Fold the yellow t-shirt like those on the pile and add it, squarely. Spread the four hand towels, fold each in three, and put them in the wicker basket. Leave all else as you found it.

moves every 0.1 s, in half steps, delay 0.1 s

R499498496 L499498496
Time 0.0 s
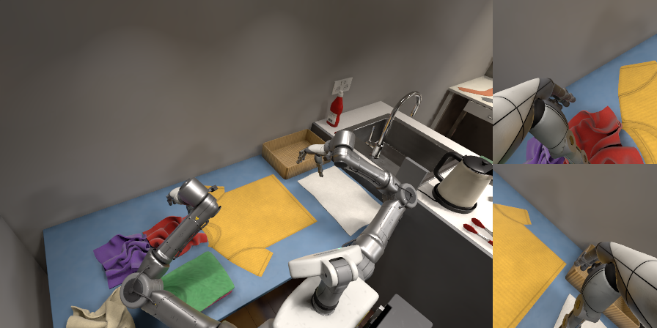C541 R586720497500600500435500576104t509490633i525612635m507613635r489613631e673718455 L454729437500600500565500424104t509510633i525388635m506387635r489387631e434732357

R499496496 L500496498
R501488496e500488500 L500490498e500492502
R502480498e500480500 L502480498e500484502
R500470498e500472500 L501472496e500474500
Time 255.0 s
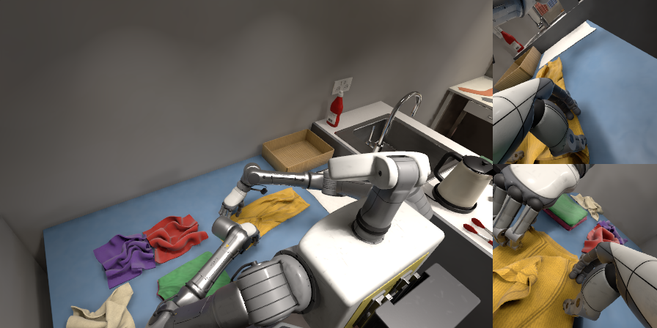C541 R502766459498600498425497434036t514525634i525577635m507577635r489577631e604706459 L520767424503600503426504433036t514475634i525423635m507423635r489423631e461726329

R498500502 L512502488
L509502491
R500498500 L505500493
hold
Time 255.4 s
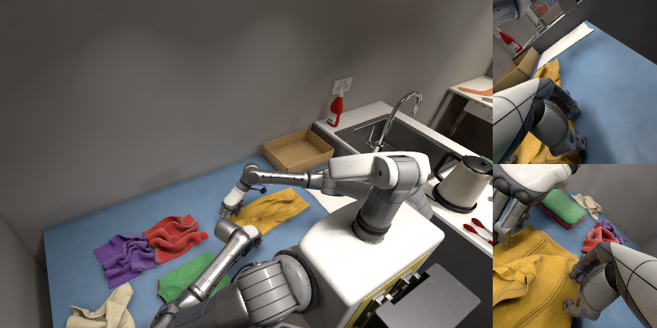C541 R501766460498600498425497433036t514525634i525577635m507577635r489577631e603706459 L522768422503600503426504433036t514475634i525423635m507423635r489423631e462727327

hold
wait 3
R502490498 L502488500
R504482497 L500478500
R505480495500500502500 L494474503
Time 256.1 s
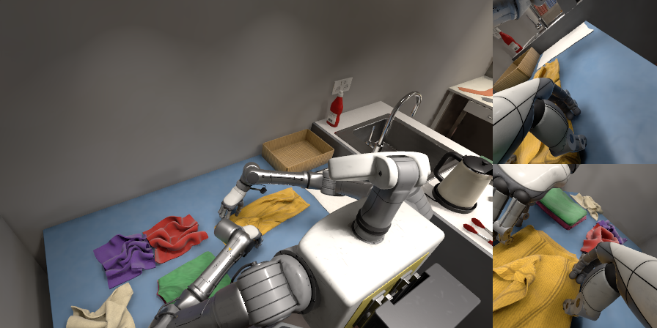C541 R501765460498600498425497434036t514525634i525577635m507577635r489577631e603705460 L522767422503600503425504433036t514475634i525423635m507423635r489423631e462727328

R505482493 L491476507
R507490491 L483484521
R510494488 L474494530
R510498488 L471498533
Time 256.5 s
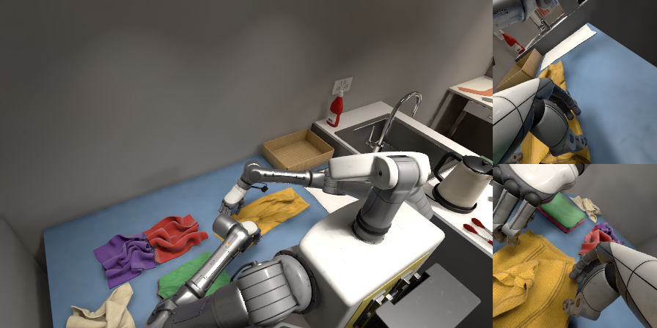C541 R502762459497600498425496434036t514525634i525577635m507577635r489577631e605705460 L520763424503600503425504433036t514475634i525423635m507423635r489423631e460725330

R509500493 L476500528500500502500
R505504495 L486502516
R504508497 L497508505
R502514498 L502516498
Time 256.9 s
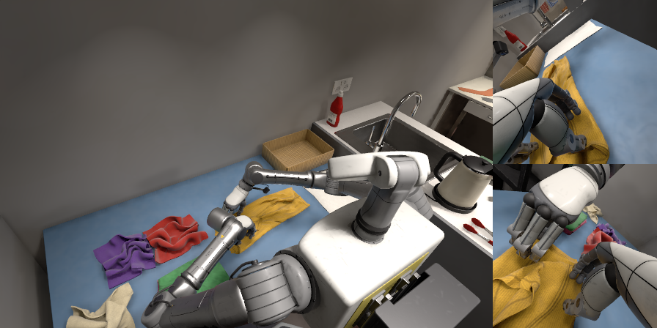C541 R503763458497600498425496434036t514525634i525577635m507577635r489577631e607706460 L515763430502600502425503434036t514475634i525423635m507423635r489423631e458723334

R500520498 L502520498
R500520498 L502518498500500500500
R502516500 L502516498
R502508500
